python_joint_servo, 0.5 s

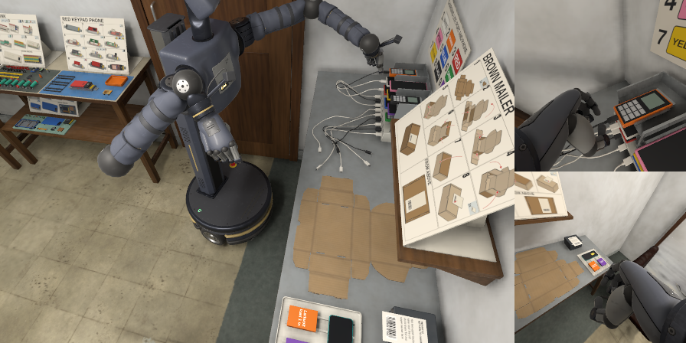R joints 80 86 -36 125 -101 104 -98, 419 -399 1181, 24 24 -94, 71 -70 0, 13, tips 17 28 106, 17 67 108, 6 43 74, -10 40 66, -22 39 60. L joints 102 50 -112 78 -121 91 -39, 638 475 974, 37 9 -93, 25 -97 0, 9, tips 18 -30 107, 18 -64 108, 7 -43 74, -10 -40 66, -21 -39 60. Torso joints 662. Base. Camera 768 -862 1804, -34 54 -77, 88 46 -6
right.servo_j([1.400, 1.495, -0.632, 2.173, -1.761, 1.810, -1.710])
right.gripper.move(0.013)
right.move_thumb(0.017, 0.028, 0.106)
right.move_index(0.017, 0.067, 0.108)
right.move_middle(0.006, 0.043, 0.074)
right.move_ring(-0.010, 0.040, 0.066)
right.move_little(-0.022, 0.039, 0.060)
left.servo_j([1.779, 0.868, -1.951, 1.353, -2.104, 1.586, -0.678])
left.gripper.move(0.009)
left.move_thumb(0.018, -0.030, 0.107)
left.move_index(0.018, -0.064, 0.108)
left.move_middle(0.007, -0.043, 0.074)
left.move_ring(-0.010, -0.040, 0.066)
left.move_little(-0.021, -0.039, 0.060)
torso.move(0.662)
base.move(0.000, 0.000, 0.000)

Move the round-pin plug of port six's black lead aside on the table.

right.servo_j([1.400, 1.496, -0.632, 2.173, -1.761, 1.809, -1.711])
right.move_thumb(0.017, 0.027, 0.106)
right.move_index(0.017, 0.068, 0.107)
right.move_little(-0.021, 0.039, 0.060)
left.servo_j([1.846, 0.907, -1.920, 1.660, -2.124, 1.603, -0.739])
left.move_thumb(0.018, -0.029, 0.107)
left.move_index(0.017, -0.064, 0.108)
base.move(0.000, 0.000, -0.001)
